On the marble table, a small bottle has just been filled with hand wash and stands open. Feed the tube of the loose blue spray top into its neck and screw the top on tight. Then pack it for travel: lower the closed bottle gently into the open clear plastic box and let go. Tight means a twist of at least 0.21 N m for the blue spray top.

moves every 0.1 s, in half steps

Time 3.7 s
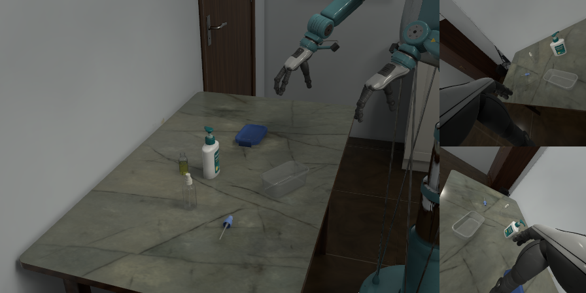C528 R558653644500600500409500459096t515488623i521606624m504606625e633570690 L601639559500600500591500541096t515512623i521394624m504394625e668597510

hold
R486488499496502498500t500506501i500494501m500494500 L491486491502498502500t500494501i500506501m500506500
R466468497490508495500t500511501i500489501m500488500 L478462476508496503500t500489501i500511501m500512500
R443448495481512492500t500511501i500488501m500488500 L464438461512494505500t500489501i500512501m500512500
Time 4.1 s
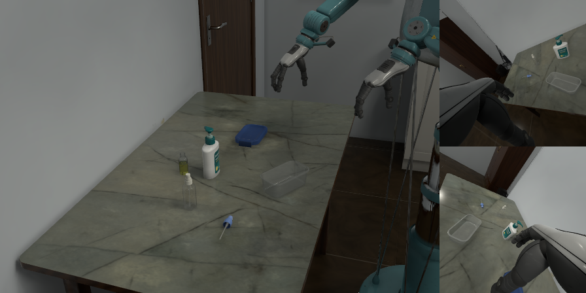C528 R553648644502600495407500462085t515496624i521596626m504597625e630568691 L598634556498600504590500543085t515504624i521404626m504403625e668597509

R429434492477514492500t500512500i500489500m500488500 L454424452515492507500t500488500i500511500m500512500
R423428493475516492500t500512500i500489500m500488500 L449418446515490509500t500488500i500511500m500512500e477484466
R423426493473516490500t500512500i500490500m500488500 L451416446517490509500t500488500i500510500m500512500e473482466
R423426493473516492500t500505500i500498500m500499500 L451416446517490509500t500495500i500502500m500501500e473482470
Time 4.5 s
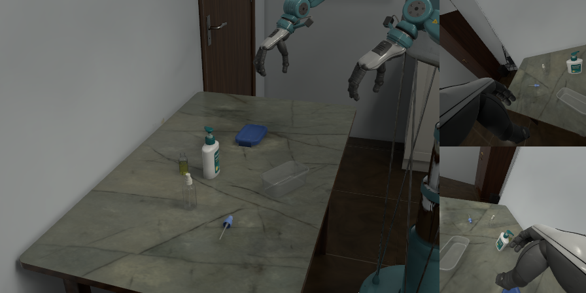C528 R537633641507597476404500473058t515510624i521583626m504583625e617560692 L587616545492598515587499549058t515490624i521417626m504417625e663594502

R423426493473516494500t501518498i500490499m500495499 L451416446515490511500t501482498i500510499m500505499e472482474
R423428493471516495500t500503500i500496500m500496500 L449416446515490511500t500497500i500504500m500504500e470480477
R423428493471518495500t500510499i500492499m500494499 L451416448515490509500t500490499i500508499m500506499e465474473
R423428493471518495500t499495500i500501500m500498500 L451416448515490511500t499505500i500499500m500501500e458462460
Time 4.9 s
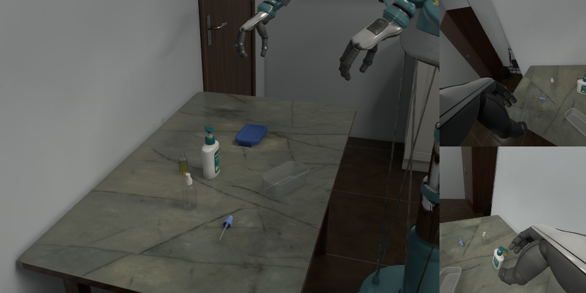C528 R521617639507590456401500485043t515520624i521576625m504579625e609558690 L577598534483595526583500555043t515480624i521424625m504421625e657589496

R425430493474516496500t500496500 L451418446515490511500e460458453
R425430491474516498500 L451418446515490511500e462452451
R425430491472516499500 L451418448515492511500e464454461
R425430493472516499500 L456426454513492511500e472464476
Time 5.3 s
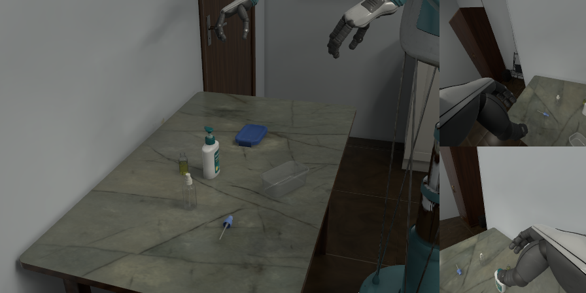C528 R505602637503579438400500496049t515515624i521579625m504579625e600561683 L566581524474590534580500561049t515485624i521421625m504420625e648580487

R427432492474518500500 L464440461511492509500
R435438494476516502500 L478460476
R447450495480512502500 L491482491502498502500
R465466495488508501500 L498496498
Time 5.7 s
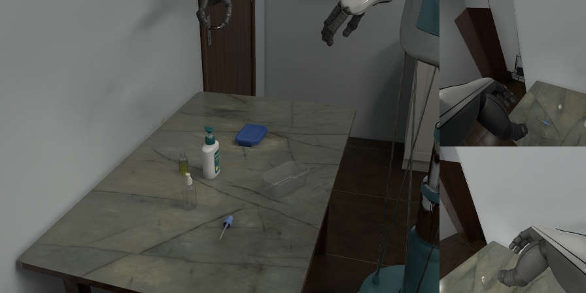C528 R492589635496567426400500506049t515515624i521579625m504579625e591560675 L562574519470588537578500563050t515485624i521421625m504420625e645576485

hold
R496498500498502500500
hold
hold
hold
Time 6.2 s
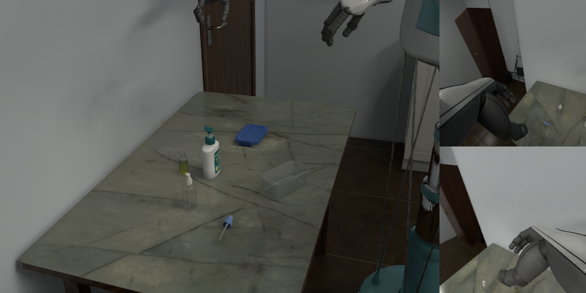C528 R491588635495566425400500507049t515515624i521579625m504579625e589560673 L562574519470588537578500563050t515485624i521421625m504420625e645576485

R500504500 L500504500
R500510502e502514498 L500510500e501516506
R500518500e502526498 L500518500e499526510
R500524500e502532498 L500524502e499534510
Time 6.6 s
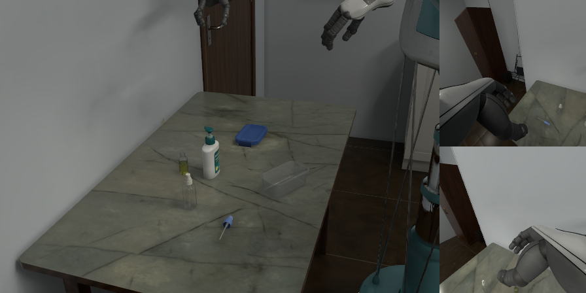C528 R491591635495566425400500507049t515515624i521579625m504579625e590563673 L562577519470588537578500563050t515485624i521421625m504420625e645579486

R500530500e500536498 L498528500e499536510
R500536500e500542496 L500536500e499542510
R500542500e500546496 L500542500e501548508
R500548500e500548496 L500548500e503552508
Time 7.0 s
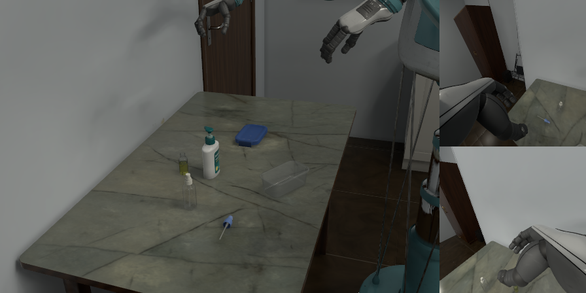C528 R491599635495566425400500507049t515515624i521579625m504579625e590571672 L562585519470588537578500563050t515485624i521421625m504420625e645587488

R500554500e500550496 L500554500e505554510
R500550500e500550496 L500550500e505552508
R500546500e500548498 L500546500e501548506
R500542498e500546500 L500542500e498548504
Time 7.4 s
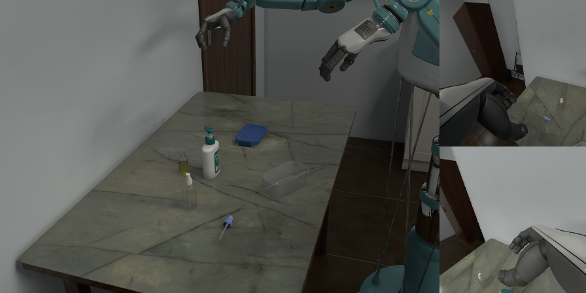C528 R491610635495566425400500507049t515515624i521579625m504579625e590582671 L562595519470588537578500563050t515485624i521421625m504420625e646598490

R500544498e500546500 L500544500e499550506
R500544500e500546498 L500544500e499548506
R500542502e500544500 L500542500e498546504
R500542500e500544500 L500542500e498546502
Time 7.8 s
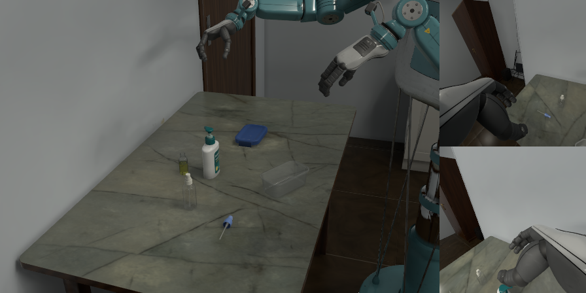C528 R491618635495566425400500507049t515515624i521579625m504579625e590591671 L562603519470588537578500563050t515485624i521421625m504420625e645608491

R500540500e500544500 L500540500e496546502
R500544500e500546500 L498542500e498546504
R500542500e500544500 L498542500e498546504
R500540500e500544500 L500542500e498546504
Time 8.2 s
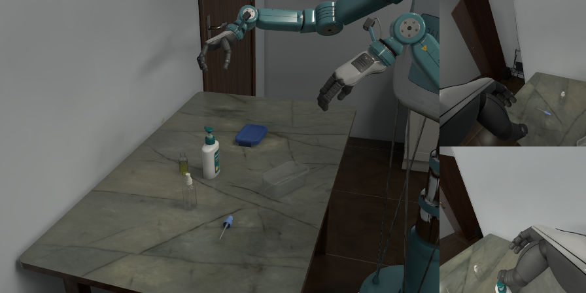C528 R491627635495566425400500507049t515515624i521579625m504579625e590601671 L561612519470588537578500563050t515485624i521421625m504420625e645618492

R500540500e498544500 L500540500e496546502
R500542500e498544500 L500540500e496546502
R498540500e498544502 L500540500e496546502
R498544500e498544500 L500546500e498548504
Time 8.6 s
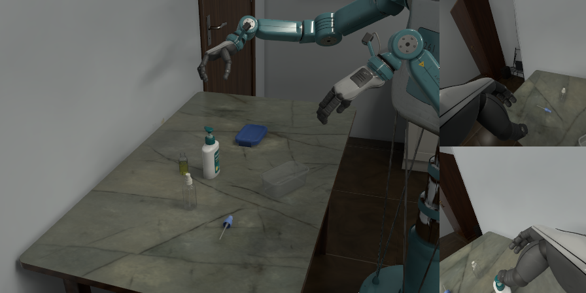C528 R491636635495566425400500507049t515515624i521579625m504579625e589610671 L561621519470588537578500563050t515485624i521421625m504420625e644628493

R500544500e500546500 L500546500e498548504
R500542500e500546500 L500542500e496546504
R500542500e500544502 L500540500e494546503
R500542500e500544502 L500540500e494546503
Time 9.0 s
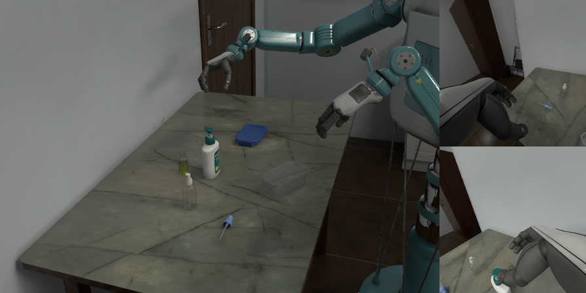C528 R491646635495566425400500507049t515515624i521579625m504579625e589620672 L561631519470588537578500563050t515485624i521421625m504420625e643638493

R500544500e500546502 L500544500e496548502
R500542500502500500500e500546502 L500544500e494548503
R500544500e498546502 L500544500e494550505
R500542500e498546502 L500540500e492548503
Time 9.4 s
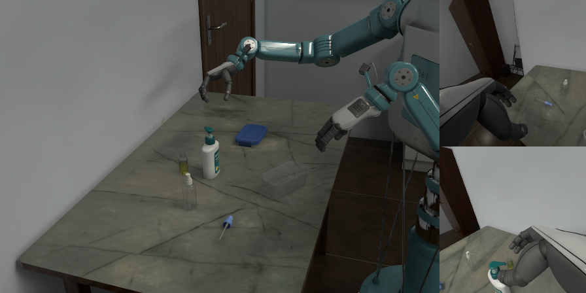C528 R491655635495567426400500507049t515515624i521579625m504579625e589630672 L561641519470588537578500563050t515485624i521421625m504420625e642648494

R500542500e500546502 L500542500e494548503
R500544500e500546502 L498544500e494548505
R500544500e500546502 L500546500e496550504
R500542500e500546502 L500544500e494550505
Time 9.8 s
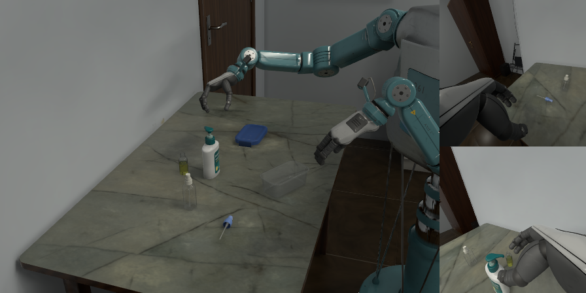C528 R491664635495567426400500507049t515515624i521579625m504579625e589639672 L561650519470588537578500563050t515485624i521421625m504420625e641659495

R500544500e500546502 L500544500e494550505
R500544500e498546502 L500542500e492548503
R500542500e498546502 L500542500e492548503
R500542500e500546502 L500542500e492550505
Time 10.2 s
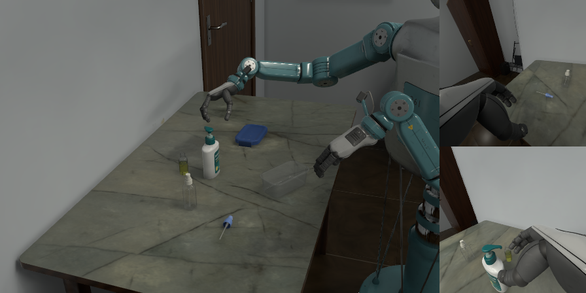C528 R491674635495567426400500507049t515515624i521579625m504579625e589649673 L561659519470588537578500563050t515485624i521421625m504420625e640669495

R500542500e500546502 L500544500e493550507
R500542500e500548500 L500544500e493550507
R500542500e500546500 L500540500e493550507
R500540498e500544502 L500538500e491548507
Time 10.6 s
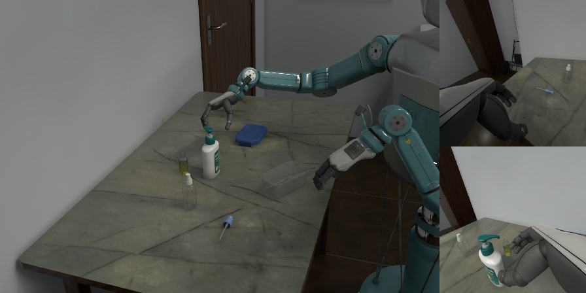C528 R491682635495567426400500507049t515515624i521579625m504579625e589659673 L561668519470588537578500563050t515485624i521421625m504420625e639680497

R500534500e498542504 L500534500e487546507
R500528500e498540504 L500528500e483542508
R500520500e500532502 L500522500e487534509
R500514500e500522500 L500514502e495522510
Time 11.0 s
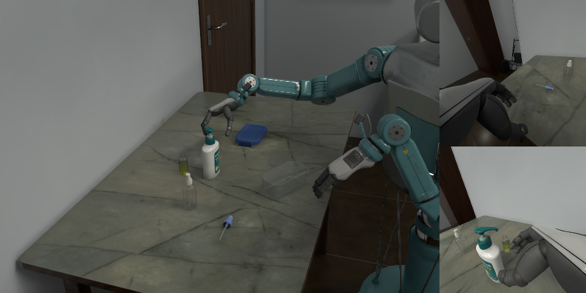C528 R491688635495567426400500507049t515515624i521579625m504579625e589667674 L561673519470588537578500563050t515485624i521421625m504420625e636689498

L502506502e501512508
R502504500 Le503506506
L500504500500500500500
hold
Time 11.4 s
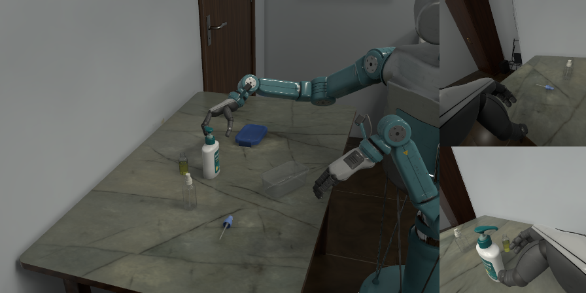C528 R491688635495567426400500507049t515515624i521579625m504579625e589668674 L562674519470588537578500563050t515485624i521421625m504420625e635690500

hold
hold
R476510502490508501500
R450518502482516504500
R426522505482518504500
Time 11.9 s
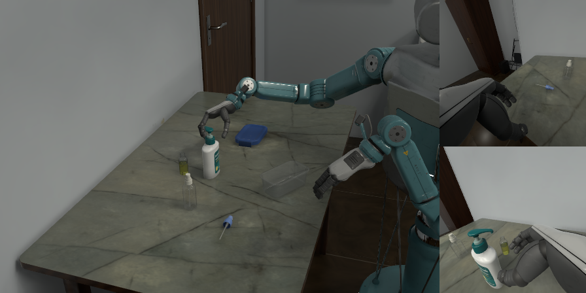C528 R486690635490562422401500513049t515515624i521579625m504579625e586670670 L562674519470588537578500563050t515485624i521421625m504420625e636690500

R414522506486516503500
R420524499488514503500
R435530490490510501500
R454530484494508501500 L500500500
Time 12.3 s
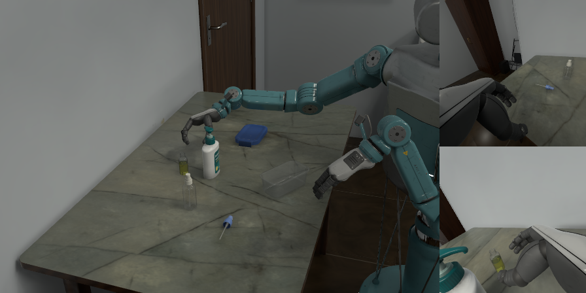C528 R469694635482554418402500522049t515515624i521579625m504579625e573669658 L562674519470588537578500563050t515485624i521421625m504420625e636690500

R469526485496506502500
R481522488498504502500
R487516491498504500500
R493508495
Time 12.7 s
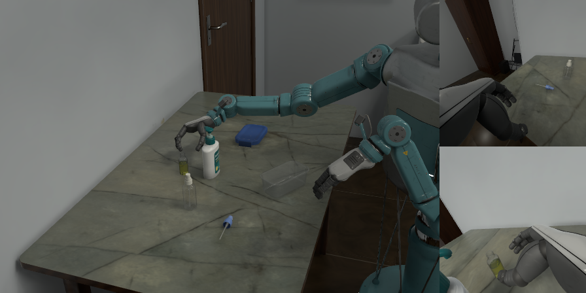C528 R464699632479552417403500525049t515515624i521579625m504579625e568667652 L562674519470588537578500563050t515485624i521421625m504420625e636690500

R498504498
hold
hold
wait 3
R492516475t500501500
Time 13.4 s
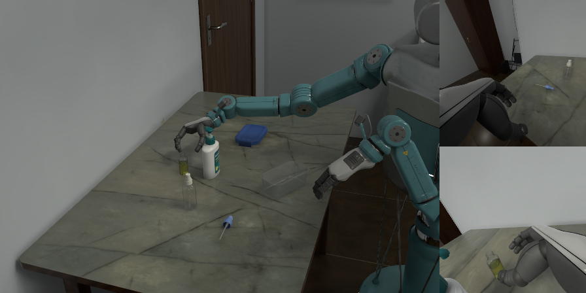C528 R464699631478552417403500525049t515515624i521579625m504579625e568667652 L562674519470588537578500563050t515485624i521421625m504420625e636690500

R486530451t500511500i500494500m500497500
R485534445t500502500i500498500m500498500
R488526457t500507500i500495500m500498500
R491520471t500498500i500499500m500498500
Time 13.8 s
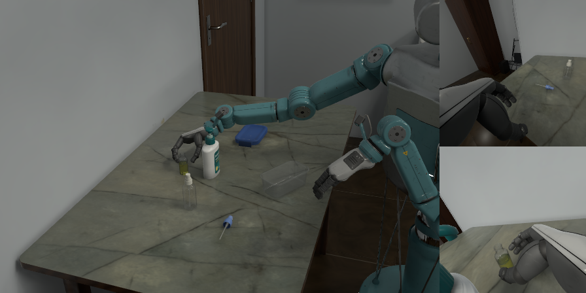C528 R461705622478552417403500525041t515520624i521575625m504577625e564667644 L562674519470588537578500563050t515485624i521421625m504420625e636690500

R494514478i500500501
R497506488i500501500
R500502496
hold
